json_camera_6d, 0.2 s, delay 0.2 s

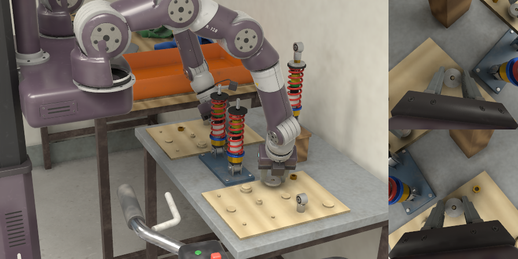R 211 125 1653, -1 56 83, 100 2 0, 44. L 101 16 1878, 43 89 13, -52 37 -77, 42. Base. Camera 840, 1 -90 -43
{"right": {"position": [0.211, 0.125, 1.653], "rotation": [0.014, -0.828, 0.560, 1.000, 0.016, -0.001], "gripper": 0.044}, "left": {"position": [0.101, 0.016, 1.878], "rotation": [0.738, -0.266, -0.621, -0.519, 0.365, -0.773], "gripper": 0.042}, "base": [0.000, 0.000, 0.000]}

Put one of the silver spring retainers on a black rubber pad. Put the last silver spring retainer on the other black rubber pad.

{"right": {"position": [0.211, 0.115, 1.647], "rotation": [0.014, -0.828, 0.560, 1.000, 0.016, 0.000], "gripper": 0.034}, "left": {"position": [0.099, 0.005, 1.874], "rotation": [0.737, -0.264, -0.622, -0.522, 0.363, -0.772], "gripper": 0.032}, "base": [0.000, 0.000, 0.000]}
